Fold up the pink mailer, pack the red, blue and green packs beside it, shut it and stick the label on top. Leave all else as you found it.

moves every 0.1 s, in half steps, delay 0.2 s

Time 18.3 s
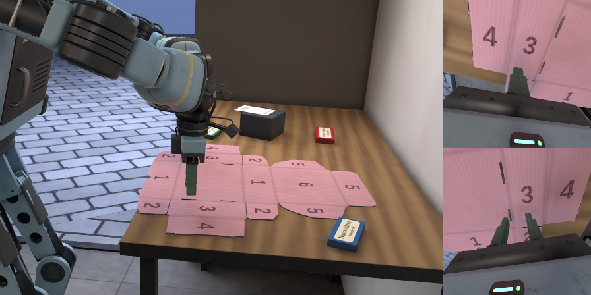C519 R492615511500600500517500401048e458530452 L489614590500600498498498400000e442550652

R552500578502478501517 L533496578
R554500581502478501500 L535498579498500499500
R550502573500478500500e505508607 L533500572
R529504547 L519502546
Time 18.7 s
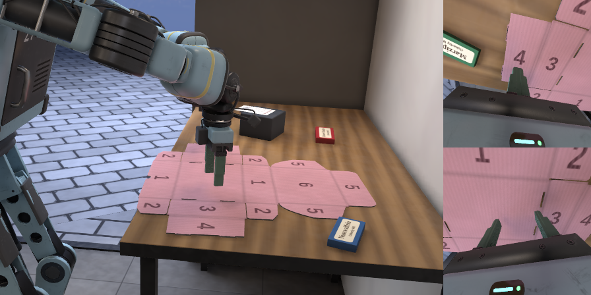C519 R506615531499600500535500406080e462533473 L498613609500600497498497400000e439546658

R510502514501496498500
R501502498
hold
hold
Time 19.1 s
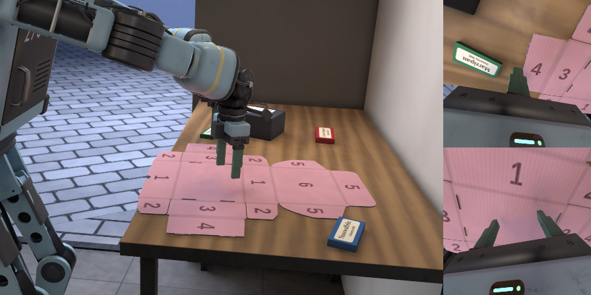C519 R510615537500600500541500409080e462533482 L501613615500600496498496400000e438545660

hold
R500504500 L500504500
R500506500 L500504500
hold
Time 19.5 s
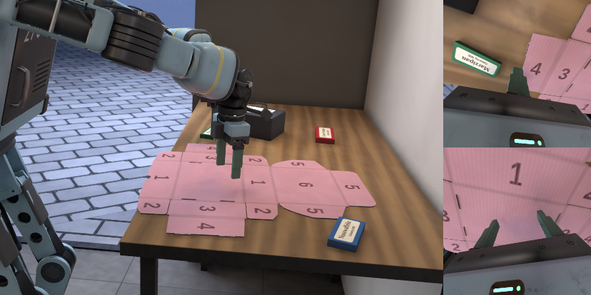C519 R510615537500600500541500409080e462533482 L501613615500600496498496400000e438545660

hold
hold
R499524504 L497532501504498501500
R496546507500498500500 L495560503508498501500
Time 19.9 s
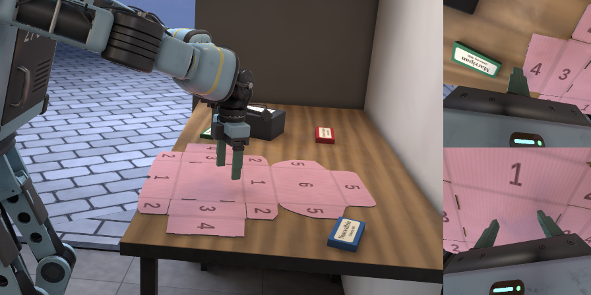C519 R510615537500600500540500409080e462533482 L501613615500600496498496400000e438545660

R494550504 L496558501
R500536500 L501530496
R500528500 L500512487
R498534499 L499508479
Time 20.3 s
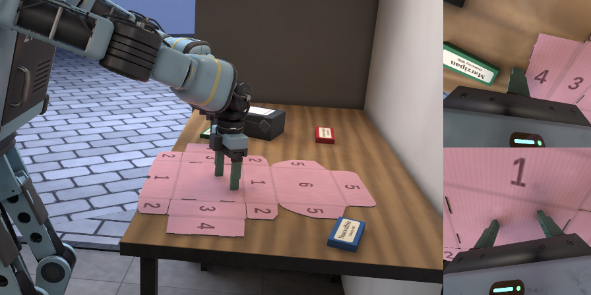C519 R510622538500600500541500409080e460538486 L500623615500600500499500400000e439549657

R498536499 L501508479497500501500
L501508484491500501500
L502506486479500501500
L502504486464502501500e480500523
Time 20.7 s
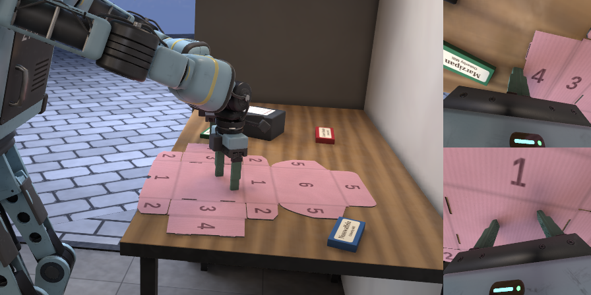C519 R510622538501600500541499409080e460539487 L500623613500600499499499400000e439550656

L501504485453502502500
L501500484453500502500
L501490484466500501500
L502474482481500500500
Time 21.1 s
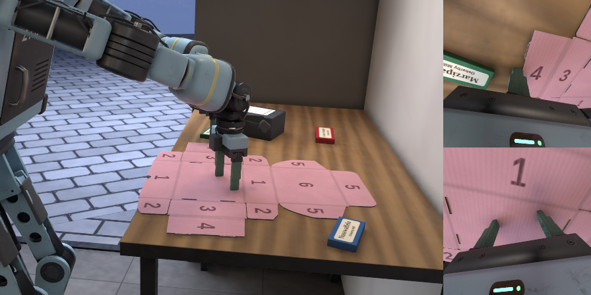C519 R510622538501600500541499409080e460539487 L500622612500596471499471404000e434550661

L502456475489500501500
L503448465
L503450453
L502456442
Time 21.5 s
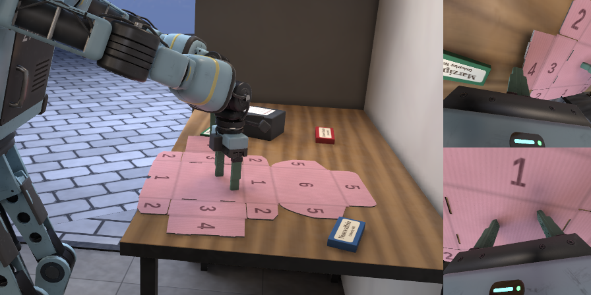C519 R510622538501600500541499409080e460539487 L500612609500593464500464407000e433548663

L503468434
L502486429
L502508429
L503524444e519512475
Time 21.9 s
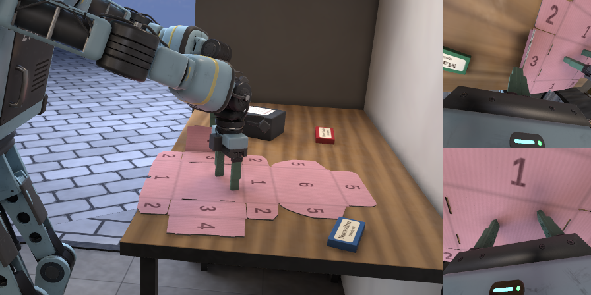C519 R510622538501600500541499409080e460539487 L499605598500593463500463407000e436547660

L504514501498502499500
L500494557497500497500
L470480560501498490500
L438476530509496484500
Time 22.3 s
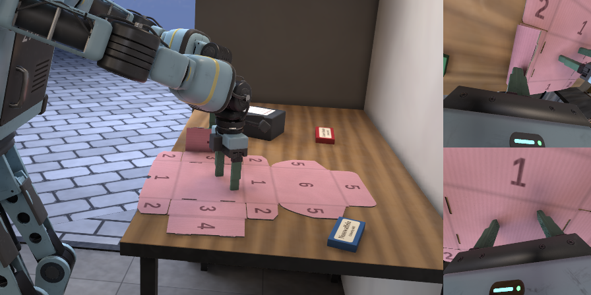C519 R510622538501600500541499409080e460539487 L499607597501592462499462408000e436548661

L418488499515496480500
L416506481516496478500
L419516465514496477500
L424520454514496477500
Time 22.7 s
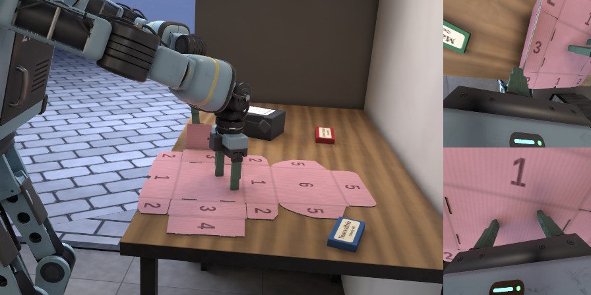C519 R510622538501600500541499409080e460539487 L482605600516594471497471404000e423544672

L435526441514496477500
L450530429514496477500
L460532424514496477500e515574440
L465534421514496477500e518578426
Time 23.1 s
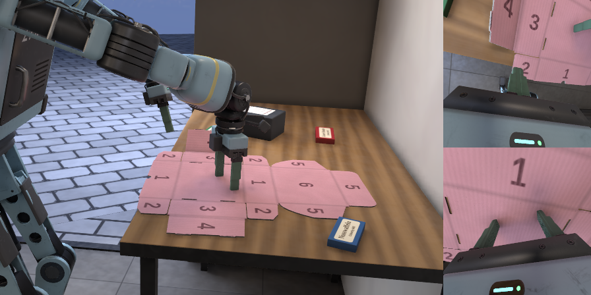C519 R510622538501600500541499409080e460539487 L467610587533593482496482402000e420553668

L467534420514494477500e513580414
L465532419513494479500
L463530421515496480500
L465530426513496479500
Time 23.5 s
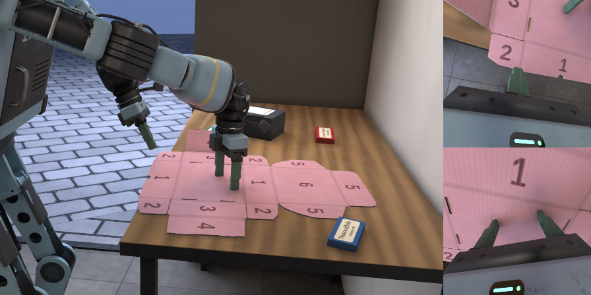C519 R510622538501600500541499409080e460539487 L458617570549587493497493400000e423570650

L481518454509498486500
L497506484
L504502499500500500500
hold
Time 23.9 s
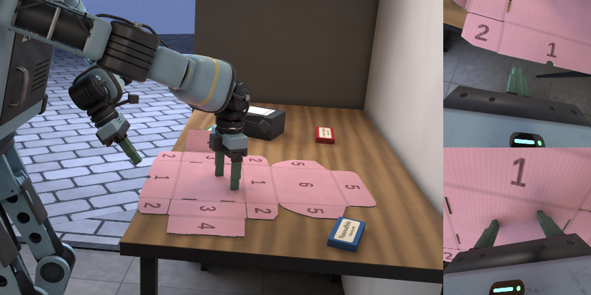C519 R510622538501600500541499409080e460539487 L453620559558582500499500400000e421579637

L506506502
L510520501
L514536502e501498503
L518536502
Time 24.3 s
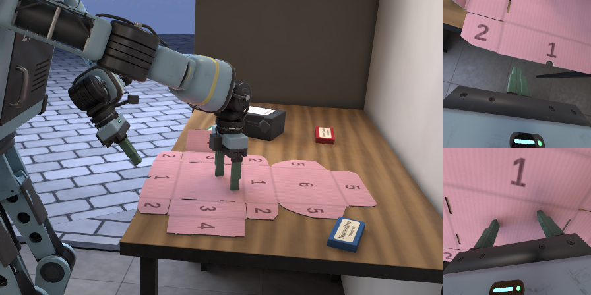C519 R510622538501600500541499409080e460539487 L453622559558582499499500400000e421579637

L523528501
L525514500
L525500500
L519486500
